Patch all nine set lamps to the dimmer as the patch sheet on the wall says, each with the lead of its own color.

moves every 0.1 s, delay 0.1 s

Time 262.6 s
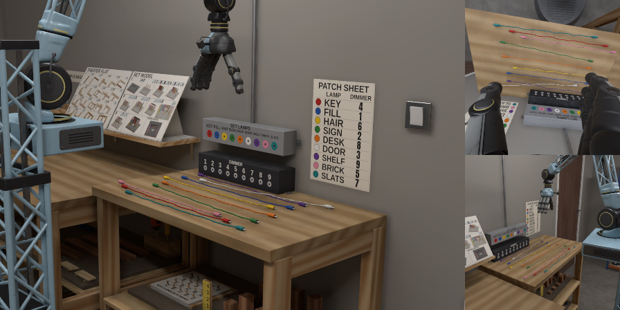C511 R488545778500600501428500569152t500408676i530590678m500590678r470590678e399422728

hold
B500500501
B500500505
B499500511
B498500517
B498500522
B498500527
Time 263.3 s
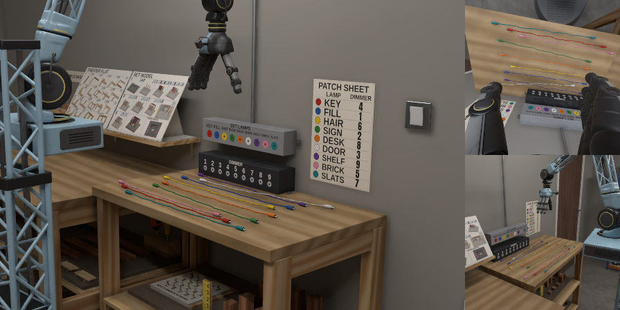C511 R484545783500600501425500566152t500408676i530590678m500590678r470590678e397422730

R500500501 B497500532
R499500501 B496500536
B496500541
B496500546
B495500551
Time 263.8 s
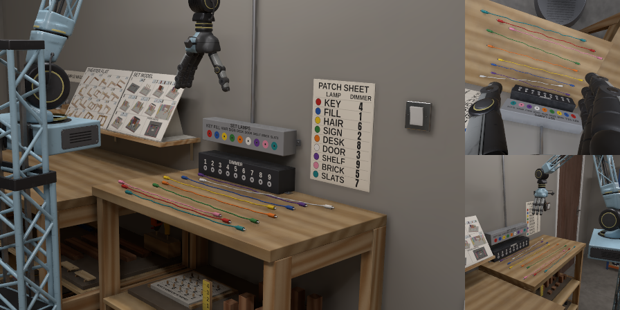C511 R471545798500600501417500556152t500408676i530590678m500590678r470590678e391422735

B495500554
B495500558
B494500562
R499500501 B493500566
B493500569
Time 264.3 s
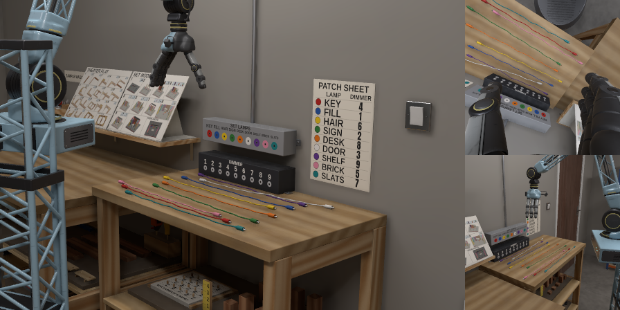C511 R445545820500600501407500536152t500408676i530590678m500590678r470590678e381422740

B494500572
B494499574
B493499576
B492499577
B492499578
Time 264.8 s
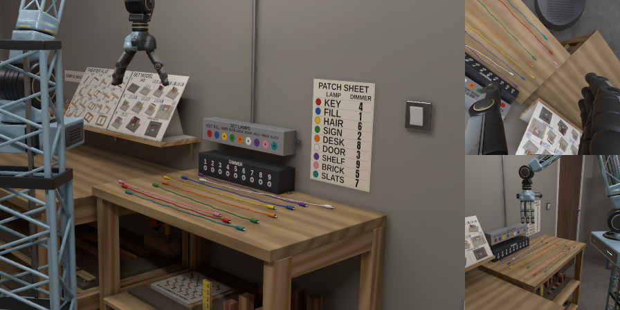C511 R407545838500600500400500509152t500408676i530590678m500590678r470590678e367422743

B492499580
B493499581
B493499581
B492499581
B492499581
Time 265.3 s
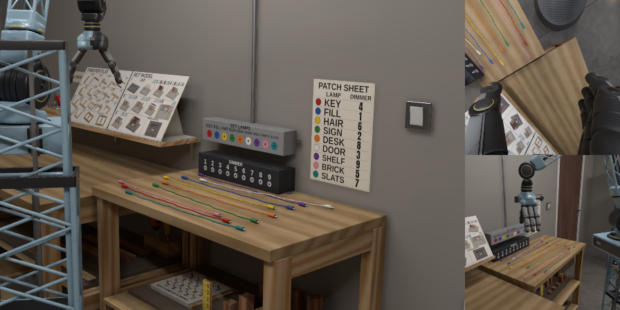C511 R361545844500600500402500479152t500408676i530590678m500590678r470590678e351422742

B492499581
B493499580
B493499578
B493499576
B493499574
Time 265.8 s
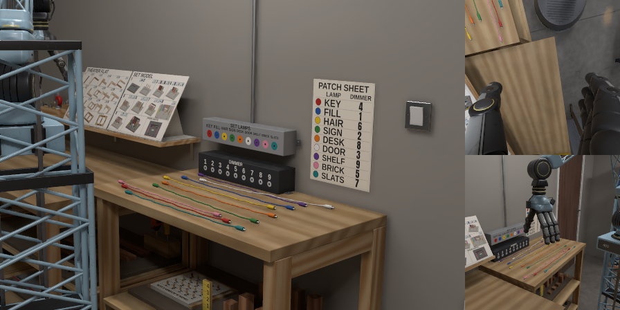C511 R320545838500600500412500453152t500408676i530590678m500590678r470590678e339422738

B493499571
B494499569
B494499566
B494499563
B495499559
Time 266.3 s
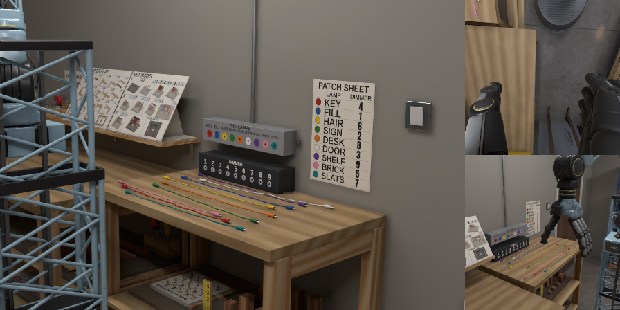C511 R280545819500600500429500430152t500408676i530590678m500590678r470590678e326422729

R501500500 B495499555
B495499552
B496499547
B497499542
R500500501 B497499538
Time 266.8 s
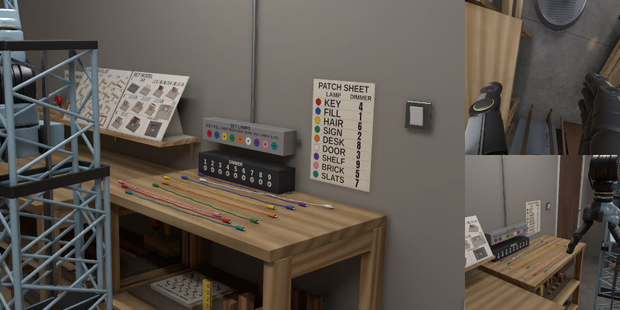C511 R257545801499600500444500417152t500408676i530590678m500590678r470590678e320422721

B497499534
B497499528
B498499523
R501500501 B499499518
B499499513
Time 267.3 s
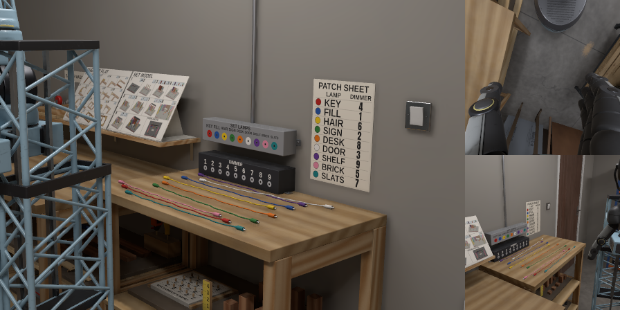C511 R246545789499600500453500412152t500408676i530590678m500590678r470590678e318422717

R501500501 B499499507
hold
B500499496
B499499489
B497500482
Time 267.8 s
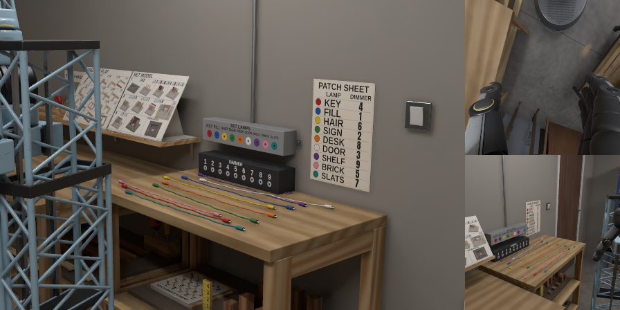C511 R245545788499600500455500411152t500408676i530590678m500590678r470590678e318422717

B496500475
B495500468
R500500501 B495500463
B494500457
B492500452
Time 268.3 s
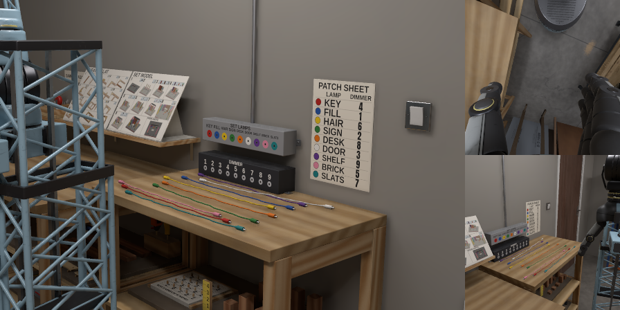C511 R259545798499600500445500416152t500408676i530590678m500590678r470590678e325422720

R501500500 B491500446
B491500441
B490500436
B489500432
R501500500 B488500428
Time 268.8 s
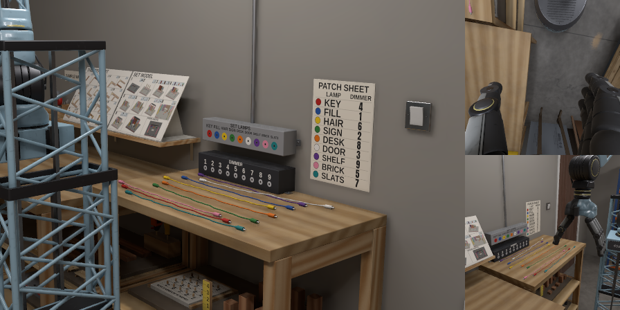C511 R290545813499600500429500430152t500408676i530590678m500590678r470590678e338422723

B488500424
B488500421
B487501418
B487501417
R501499499 B487501416
